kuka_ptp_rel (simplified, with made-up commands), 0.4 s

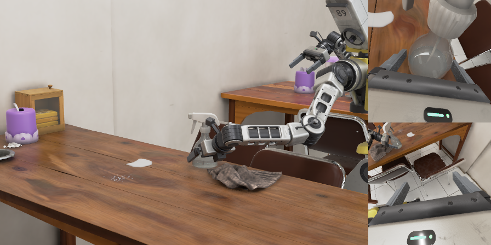R joints 77 42 -46 139 -97 70 23, 330 -7 284, 34 76 -55, 93 -34 10, 110. L joints -28 54 62 57 -75 84 -82, 274 676 34, 79 -28 -55, -33 -94 0, 110. Torso joints 305. Camera -1032 2164 583, 67 -71 -21, -73 -69 0

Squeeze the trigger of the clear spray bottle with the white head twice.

L: PTP_REL {A1 0.05, A2 0.02, A3 -0.08, A4 0.03, A5 0.01, A6 -0.01, A7 0.01}
L: GRIP(107.0)
